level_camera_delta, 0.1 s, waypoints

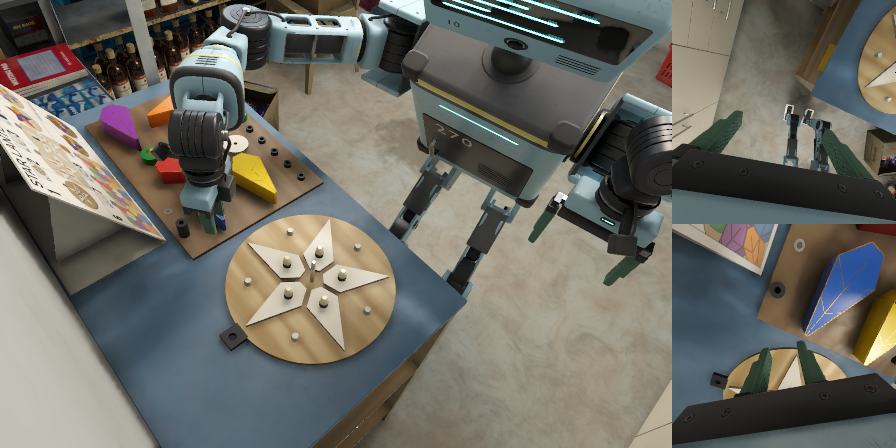R -164 691 529, 1 100 0, 18 0 98, 36. L 412 546 388, 0 100 0, -80 0 60, 110. Base. Camera 784, 7 79 61, 100 -9 0

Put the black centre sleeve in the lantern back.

R438497519500494500500 L500500500 B500500500
